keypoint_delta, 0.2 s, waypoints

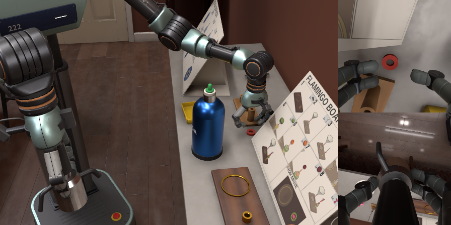R -200 470 448, 10 99 -12, -24 14 96, 45, tips 0 -32 145, 12 31 146, -12 30 146. L 258 772 971, 0 100 0, -95 0 -32, 41, tips 0 30 130, 12 -28 130, -12 -28 130. Base. Camera 815, -2 59 81, 100 3 0

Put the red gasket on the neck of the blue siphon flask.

R499499499497502516504498488t500525493i500477493m500481495 L506502506494500508507499495t500501501i500500500m500499500 B500500500
